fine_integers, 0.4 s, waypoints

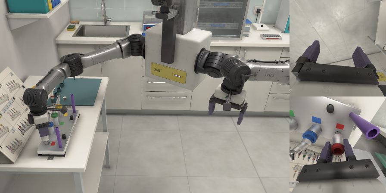R 676 -298 103, 0 0 -100, 53 85 0, 33. L 399 398 303, 0 0 -100, 0 -100 0, 94. Base. Camera 1210 562 851, -72 -45 -53, -54 84 2
67641,-29753,10306,8649,30201,32,3337,39895,39777,30298,-31413,8,2,9400,0,0,0

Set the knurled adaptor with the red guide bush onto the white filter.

67756,-29789,8700,8662,30201,27,0,39909,39777,30306,-31413,7,1,9400,3,-10,3
